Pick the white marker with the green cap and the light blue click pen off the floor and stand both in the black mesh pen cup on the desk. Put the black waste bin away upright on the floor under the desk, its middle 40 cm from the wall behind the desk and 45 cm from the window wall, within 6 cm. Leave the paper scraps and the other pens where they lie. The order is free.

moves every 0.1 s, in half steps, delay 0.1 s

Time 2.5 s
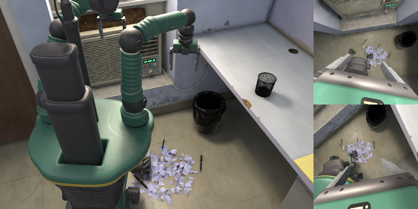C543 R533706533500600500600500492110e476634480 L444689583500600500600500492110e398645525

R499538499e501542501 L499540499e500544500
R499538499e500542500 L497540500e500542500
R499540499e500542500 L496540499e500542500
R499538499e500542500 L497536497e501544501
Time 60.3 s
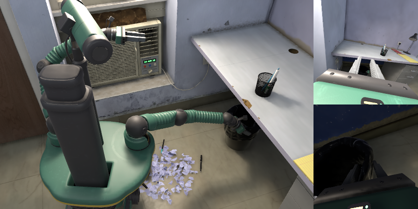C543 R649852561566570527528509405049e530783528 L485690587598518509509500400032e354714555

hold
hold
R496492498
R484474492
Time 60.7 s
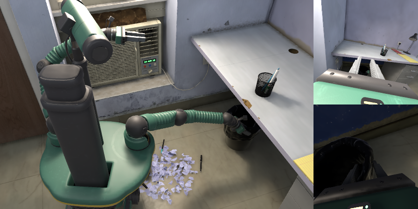C543 R649852561566570527528509405049e530783528 L485690587598518509509500400032e354714555

R468456488
R458442485
R456440482e443504547
R450438479e446504541
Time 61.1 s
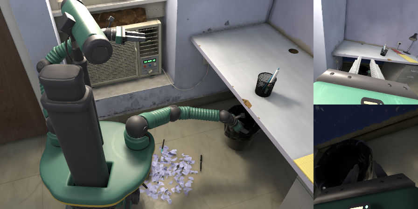C543 R643843559566570527529510405049e522784537 L485690587598518509509500400032e354714555

R445436477e445500539
R437430475e445494539
R437432475e447494533
R457456483
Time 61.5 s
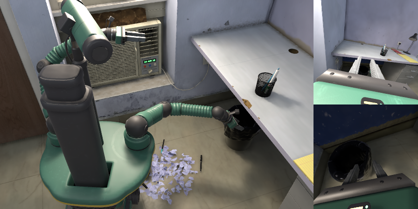C543 R630830554566570527529510405049e509784545 L485690587598518509509500400032e354714555

hold
hold
hold
hold
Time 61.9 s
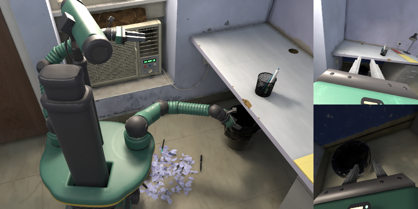C543 R627827552566570527529509405049e505783548 L485690587598518509509500400032e354714555

hold
hold
R498496499
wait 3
R512512508499514497507
R523528517500528496514
R527536523501534494500
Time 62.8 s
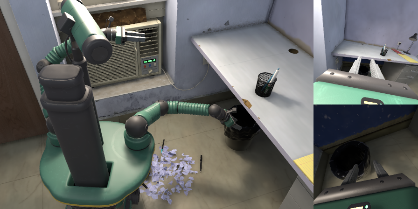C543 R629829554568570522522509403061e505783548 L485690587598518509509500400032e354714555

R529534522500532491503
R532534521500528491500
R536536518501522494496e531504481
R538534513502512496500e544508472
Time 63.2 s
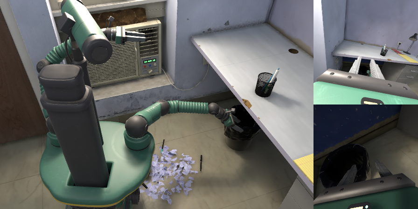C543 R634837557574567508503508400066e506783548 L485690587598518509509500400032e354714555

R541532506501504498496
R542532504
R542532504501500498497
R542530504
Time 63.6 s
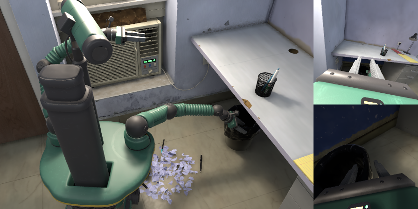C543 R644845559575566503497508400055e517784541 L485690587598518509509500400032e354714555

R539528502
R522518499
R507506499
hold
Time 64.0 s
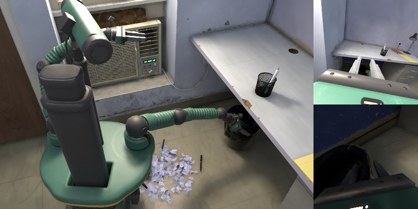C543 R650851560576565503497508400055e529783529 L485690587598518509509500400032e354714555

R499496497500500500493
hold
R498494499500500500493
hold
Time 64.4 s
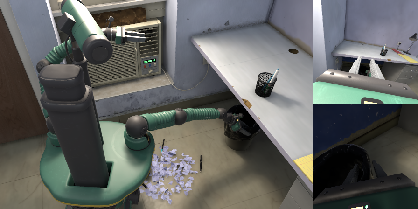C543 R650851560576565503497508400042e530783529 L485690587598518509509500400032e354714555

R498494499500500500493
hold
R498496499500500500493
hold
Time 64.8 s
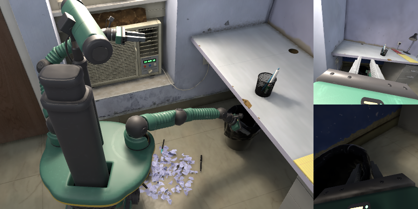C543 R650851560575566503497508400034e530783529 L485690587598518509509500400032e354714555

R498496499500500500493
hold
R500494500501498498493
hold
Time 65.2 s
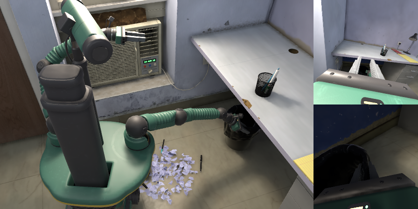C543 R650851560575566503497508400015e530783528 L485690587598518509509500400032e354714555

R498496499500500500495
hold
R497496497500500500497
hold
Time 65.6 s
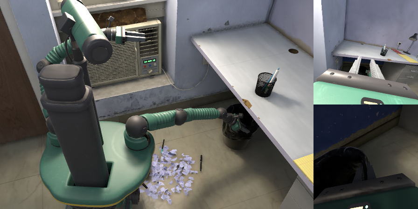C543 R650851560575566504498508400010e530783528 L485690587598518509509500400032e354714555

R499496497500500500497
R499496497500500500497
R499494497501500498497
R494486499501500498497
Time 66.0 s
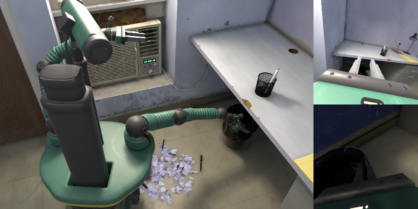C543 R650851560575566504498508400010e530783529 L485690587598518509509500400032e354714555

R486478496
R475478493
R467484491
R465490490501502498497e451514535
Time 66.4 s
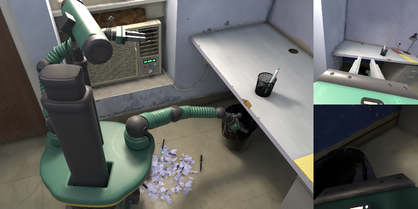C543 R647849559575566504498508400010e524783535 L485690587598518509509500400032e354714555

R467496491500502500497e458516525
R475504493500500500497
R486510498502500501497
R494508499
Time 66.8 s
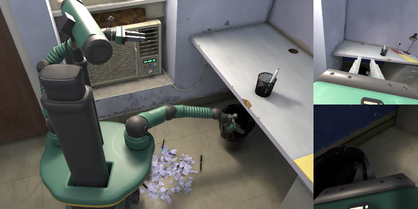C543 R641849557576565504498508400009e515786541 L485690587598518509509500400032e354714555

hold
R497506501500500500500
hold
hold
hold
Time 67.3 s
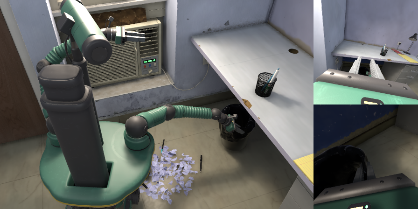C543 R641850557575566504497509400009e515786541 L485690587598518509509500400032e354714555

hold
hold
R496502494
R496500485
R498500481
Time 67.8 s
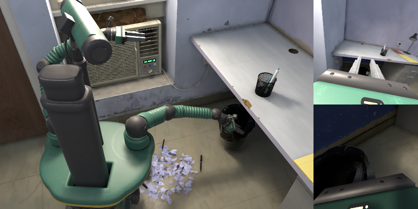C543 R641850557575566504497509400009e514786541 L485690587598518509509500400032e354714555

R498500481499500497540
R499498488499500497540
R500496496500500500540
R499498497500500500535
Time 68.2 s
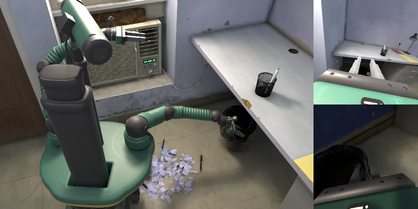C543 R640851554576565504498509400033e513787542 L485690587598518509509500400032e354714555

hold
hold
hold
hold
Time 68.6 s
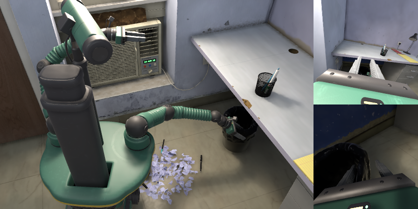C543 R640851553576565504497508400068e513787542 L485690587598518509509500400032e354714555

R497492501
R483472499
R466450498e456496528
R455438497e446494532
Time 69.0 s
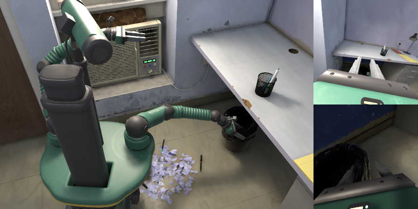C543 R639849553576565504498509400068e511787543 L485690587598518509509500400032e354714555

R451436497e444490531
R443432496e441486532
R434428496e432484533
R426426494e427482530
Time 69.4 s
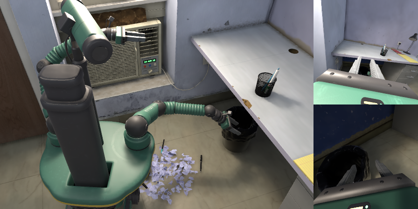C543 R628836553576565504498509400068e499785550 L485690587598518509509500400032e354714555

R426430494e429482525
R452454495
R481482498
hold
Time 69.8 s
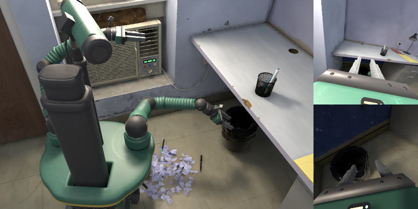C543 R615824552576565504498509400068e485782555 L485690587598518509509500400032e354714555

hold
hold
hold
hold
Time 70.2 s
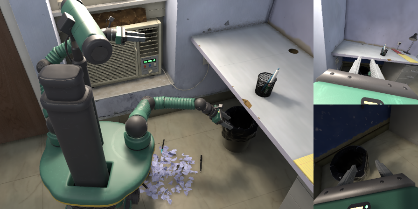C543 R615824552576565504498508400068e485781555 L485690587598518509509500400032e354714555

hold
hold
hold
hold
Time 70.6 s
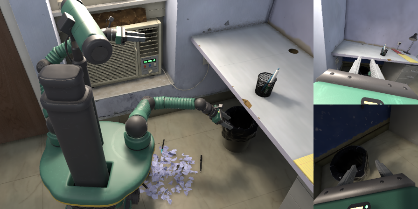C543 R615824552576565504498508400068e485781555 L485690587598518509509500400032e354714555

hold
hold
hold
hold
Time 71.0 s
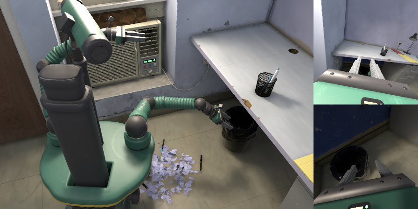C543 R615824552576565504498508400068e485781555 L485690587598518509509500400032e354714555

done
